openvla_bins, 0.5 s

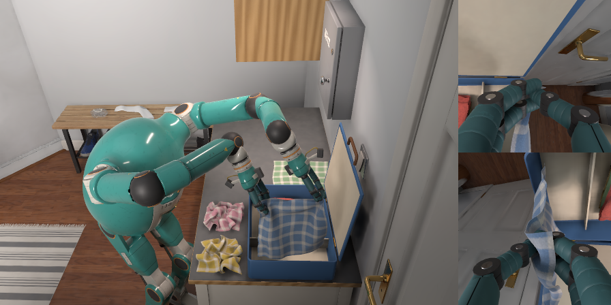R 113 177 1274, 45 87 20, 28 -35 89, 0, tips 0 -5 147, 12 7 148, -12 6 147. L 273 132 1231, 55 82 16, -18 31 -94, 0, tips 0 3 144, 12 0 146, -12 2 144. Base. Camera 1187, -4 -80 -59

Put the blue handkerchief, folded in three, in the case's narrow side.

121 126 124 138 79 160 1 128 128 128 128 128 128 128 128 128 136 154 142 129 121 142 0 128 128 128 128 128 128 128 128 128 128 128 128
